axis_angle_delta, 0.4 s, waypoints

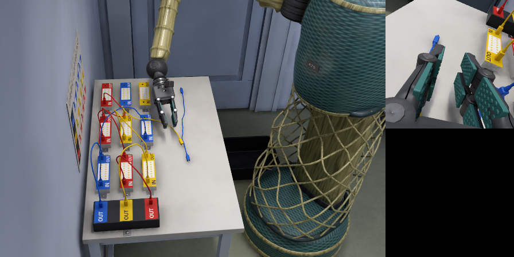R 662 -242 77, 30 85 -43, 94 -33 0, 26. Camera 1385 810 1219, -46 -58 -68, -81 59 4

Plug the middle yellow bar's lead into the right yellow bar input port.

position: 0.2 0.8 -2.4; rotation: 0.63 -0.29 -0.71 4.2
